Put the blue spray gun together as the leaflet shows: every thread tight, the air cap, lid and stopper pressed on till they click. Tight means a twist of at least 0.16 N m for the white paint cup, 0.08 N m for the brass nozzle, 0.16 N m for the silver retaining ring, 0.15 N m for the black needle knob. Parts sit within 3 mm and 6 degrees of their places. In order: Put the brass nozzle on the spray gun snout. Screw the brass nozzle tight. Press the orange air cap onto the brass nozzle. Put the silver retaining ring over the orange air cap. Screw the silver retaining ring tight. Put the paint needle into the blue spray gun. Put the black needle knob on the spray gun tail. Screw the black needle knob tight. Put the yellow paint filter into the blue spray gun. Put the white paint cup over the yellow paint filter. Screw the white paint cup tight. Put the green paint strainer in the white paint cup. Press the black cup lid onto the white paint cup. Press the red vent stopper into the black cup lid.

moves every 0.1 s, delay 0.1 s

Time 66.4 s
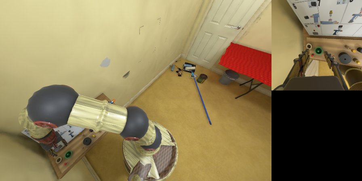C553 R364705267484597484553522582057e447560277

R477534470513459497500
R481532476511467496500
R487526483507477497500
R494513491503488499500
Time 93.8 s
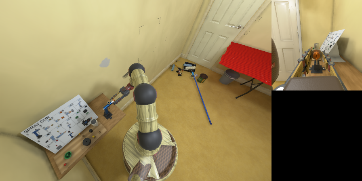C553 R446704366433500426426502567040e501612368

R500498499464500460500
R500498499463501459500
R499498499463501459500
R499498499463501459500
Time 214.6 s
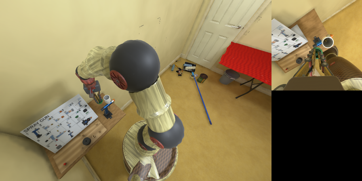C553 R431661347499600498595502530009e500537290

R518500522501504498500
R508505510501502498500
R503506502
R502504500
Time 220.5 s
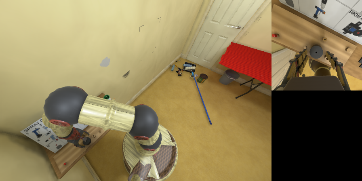C553 R397723286500600500525500597074e453564281

R501516499
R501507500
R502501500
hold
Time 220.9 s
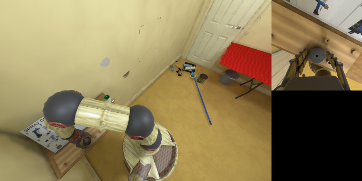C553 R397730285501600500525500597074e449569281

hold
hold
R501498500500500500478
hold
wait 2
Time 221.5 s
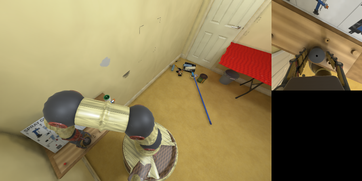C553 R397730285500600500525500597074e449569281

hold
hold
hold
hold
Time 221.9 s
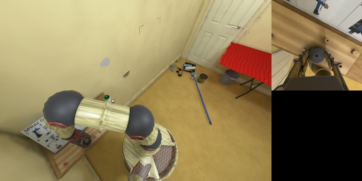C553 R397730285500600500525500597057e449569281

hold
R501498501500500500492
R501496501
R501491500
R501486500
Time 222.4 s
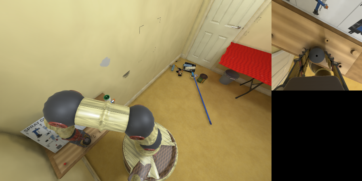C553 R397730285501600500525500597057e449569282

R502485500
R502489500
R501494500
hold
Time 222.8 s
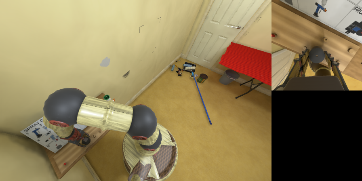C553 R397725285500600500525500597056e452566281

hold
R502489503
R505477507
R510463515
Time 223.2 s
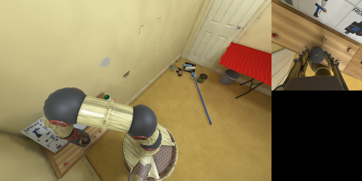C553 R397723286501600500525500597056e453565281

R516454523500501500500
R519450531500502500500
R522452536500504499500
R524455540500505498500
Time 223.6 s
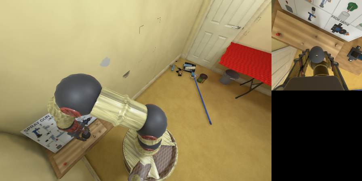C553 R402705295499600499526501597056e467553285

R524457542501506499500
R525459543501507499500
R527460544501507499500
R528461546501507498500
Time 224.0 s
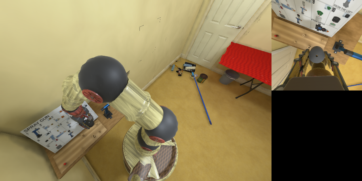C553 R412687312499600499534501594056e484544288

R528462547501508498500
R528465548501508499500
R529466548501508499500
R530468549501509498500
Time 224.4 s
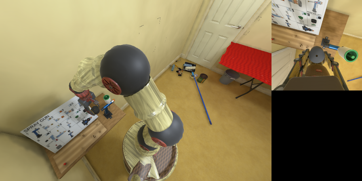C553 R423671332499600499544502590056e496539289

R529472548500509498500
R526481544501508499500
R522490536501506499500
R514498522501504499500
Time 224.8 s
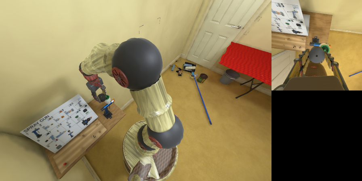C553 R434660352499600498555502583056e501537291

R507504510
R503506503
R501504500
R501502500
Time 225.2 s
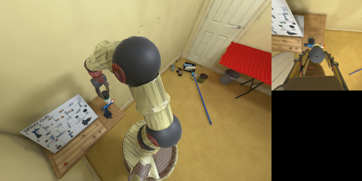C553 R438661358500600499558501581056e500537293

R501502500
hold
hold
hold
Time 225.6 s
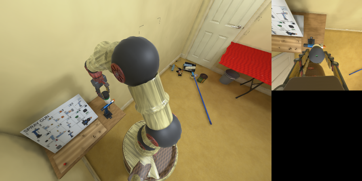C553 R438662358500600499558501581056e500537294

R502500499
R502502498
R501505498
R501507499
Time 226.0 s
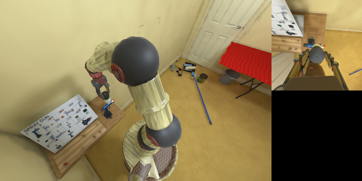C553 R438663358500600499558501581056e500538294

R501509499500500499500
R501509500
R501508500
R502506500
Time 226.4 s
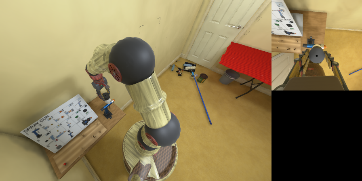C553 R438668358501600499558500581056e498539296

R502503499
R501501499
hold
R501501500500500500500
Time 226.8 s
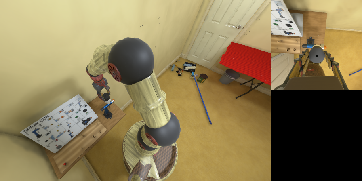C553 R438669358501600500558500581056e497539296

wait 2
R501503499
R501505499
R501507499
R502508499
R502509499
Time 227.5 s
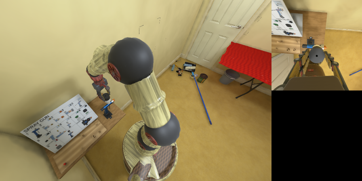C553 R437669358501600500558500581056e496539297

R501508499
R501505499
R502501499
R502498499
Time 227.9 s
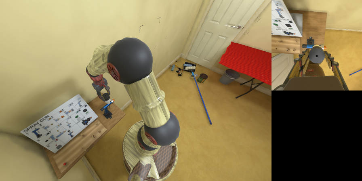C553 R437670358501600500558500581056e496539297

R502496499
R502495499
hold
hold
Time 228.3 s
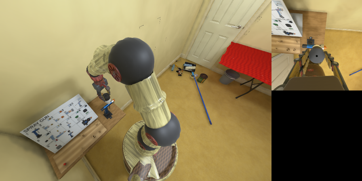C553 R438669357501600500558500581056e498539296

R501495499500500500514
hold
hold
hold
hold
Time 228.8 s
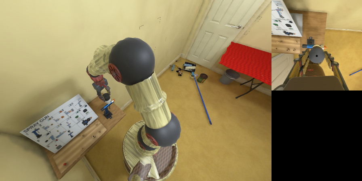C553 R438669357501600500558500581059e498539295

R501500500
hold
hold
hold
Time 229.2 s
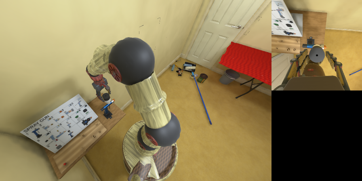C553 R438669358501600500558500581070e498539296

hold
hold
R501493500
R500486499
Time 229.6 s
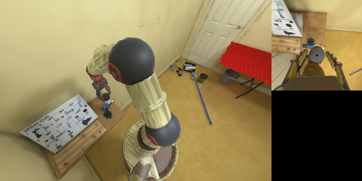C553 R438669358501600500558500581070e498539296

R496478492500498500500
R490475481499495500500
R481481467499492500500
R472490456500489500500
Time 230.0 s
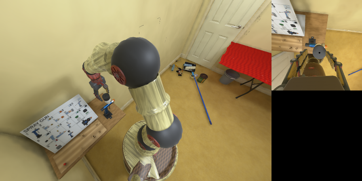C553 R436661354501600499555500583070e500537292

R468501449500487500500
R467510447499486501500
R468516448499486501500
R468518448499487501500
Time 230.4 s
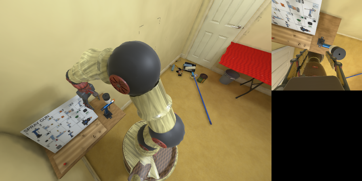C553 R422661333501600500539499592070e499537287

R469520448498487501500
R469522449498487501500
R469523450499488501500
R469524450499488501500
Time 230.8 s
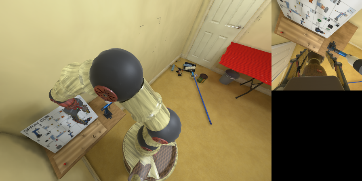C553 R408670311501600500520499598070e489539285

R470526449498488501500
R470527450498489501500
R471528451499491501500
R471529452499491502500
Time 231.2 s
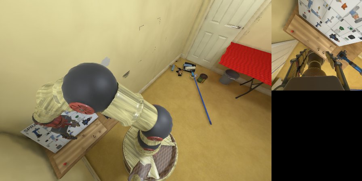C553 R394681289502600500503500600070e474545281

R471530453499491502500
R471532454499492501500
R473535454499493501500
R474537456499494501500
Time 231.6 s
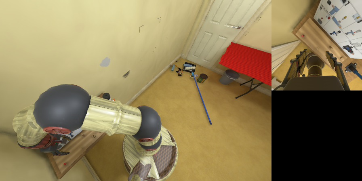C553 R381694269501600501490499600070e459554273

R476541460499495502500
R479543466498495502500
R486540475
R491532484499498501500
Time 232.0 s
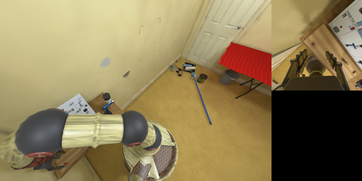C553 R370712252501600501482500598070e444568264

R496519492
R500507498
R501500500
hold
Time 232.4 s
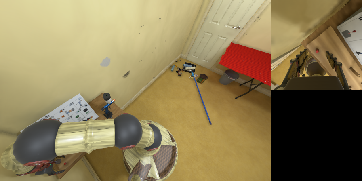C553 R368722247501600500480500598070e439575261

hold
hold
hold
R501504501500500501460
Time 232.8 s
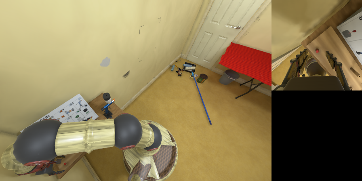C553 R367722247500600500480500598070e439576261

R501509502500501501460
R501514502500501500460
R501515501
R501512500500500500465
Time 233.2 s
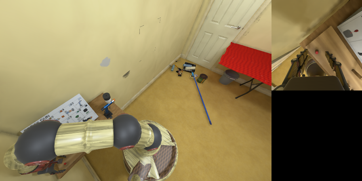C553 R367726247500600500481500598064e437578261

R501505500
hold
hold
R501498500
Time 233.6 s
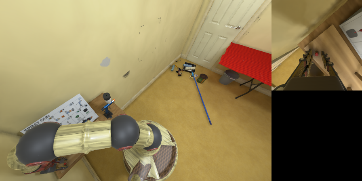C553 R367730248500600500481500598030e436581261

hold
hold
hold
hold
R501498501500500501479
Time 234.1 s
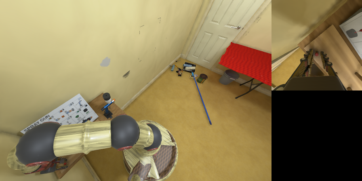C553 R367730248500600500481500598029e435581261

hold
R502498500500500500500
hold
hold
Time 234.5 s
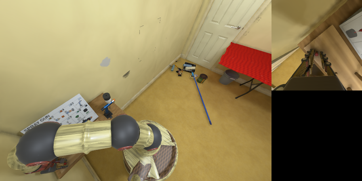C553 R367730248500600500481500598020e436581261

hold
hold
hold
R501498500500500500495
hold
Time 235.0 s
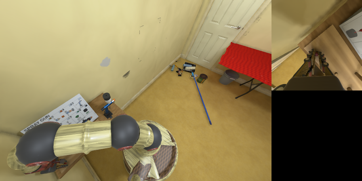C553 R367730248500600500481500598012e436581261

hold
hold
hold
hold
R502493501
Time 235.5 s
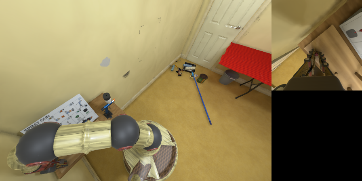C553 R367730247500600500481500598012e435581261

R502487501
R501485500
R501486500
R501491500
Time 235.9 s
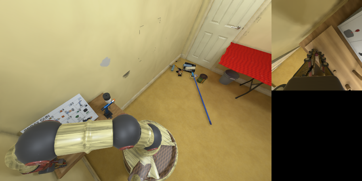C553 R367726248500600500481500598012e437578261

hold
hold
hold
R506491506
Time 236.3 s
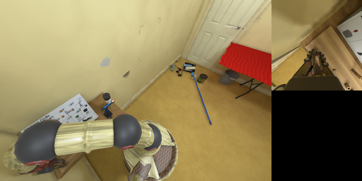C553 R367725248500600500481500598012e438577261

R511482514500501500500
R517470525500503500500
R524463535500505500500
R528461541500506499500
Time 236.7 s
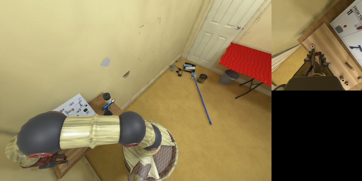C553 R372716256499600500484500599012e443571265

R530463543501506499500
R529466544501506499500
R530467545501507499500
R530468546501508498500
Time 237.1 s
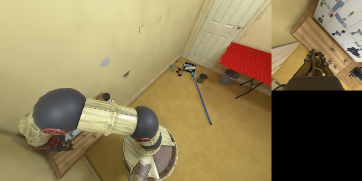C553 R384701274499600499493501600012e457557274

R531468547501509498500
R531469547501509499500
R531469547501509499500
R531470547501510499500
